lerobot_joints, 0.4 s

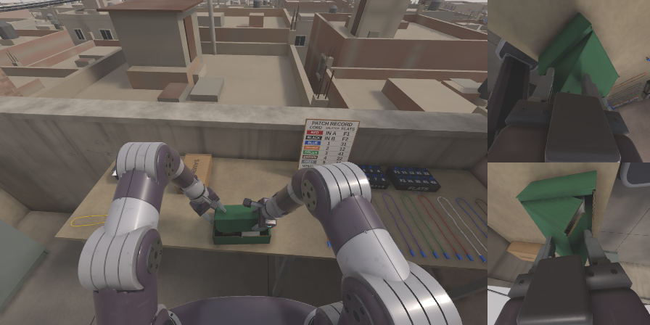R joints -11 6 61 88 76 16 27, 437 -54 133, 27 33 -90, -96 2 -28, 58. L joints 0 36 23 92 40 36 3, 464 104 128, -2 -37 -93, 61 -74 28, 55. Torso joints 777. Base. Camera 25 -1 837, 72 -1 -69, -1 -100 0
{"right_j1.pos": -11.0, "right_j2.pos": 6.1, "right_j3.pos": 61.0, "right_j4.pos": 88.4, "right_j5.pos": 75.5, "right_j6.pos": 16.3, "right_j7.pos": 27.2, "right_grip.pos": 62, "left_j1.pos": -0.3, "left_j2.pos": 36.3, "left_j3.pos": 23.3, "left_j4.pos": 92.3, "left_j5.pos": 39.6, "left_j6.pos": 35.6, "left_j7.pos": 3.5, "left_grip.pos": 58, "t1.pos": 777.0, "forward.pos": 0.0, "left.pos": 0.0, "turn_left.pos": 0.0}

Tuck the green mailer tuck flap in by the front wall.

{"right_j1.pos": -11.2, "right_j2.pos": 3.8, "right_j3.pos": 65.6, "right_j4.pos": 85.8, "right_j5.pos": 78.2, "right_j6.pos": 15.9, "right_j7.pos": 24.0, "right_grip.pos": 59, "left_j1.pos": -0.3, "left_j2.pos": 36.2, "left_j3.pos": 24.0, "left_j4.pos": 92.7, "left_j5.pos": 40.3, "left_j6.pos": 35.0, "left_j7.pos": 2.5, "left_grip.pos": 58, "t1.pos": 776.9, "forward.pos": 0.0, "left.pos": 0.0, "turn_left.pos": 0.0}
